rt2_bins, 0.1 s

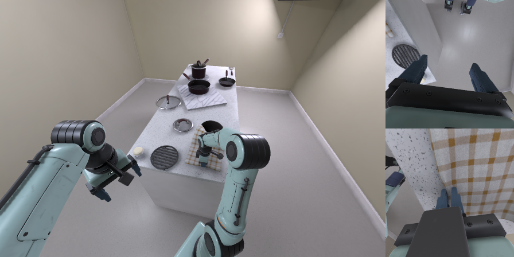R 239 -417 920, 0 -1 -100, 50 -87 1, 11. L 294 -43 1209, 0 0 -100, 0 100 0, 94. Camera 10 -61 1623, 48 -54 -69, -75 -67 0

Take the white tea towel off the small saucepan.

0 128 128 128 128 128 127 240 128 128 128 128 128 128 0
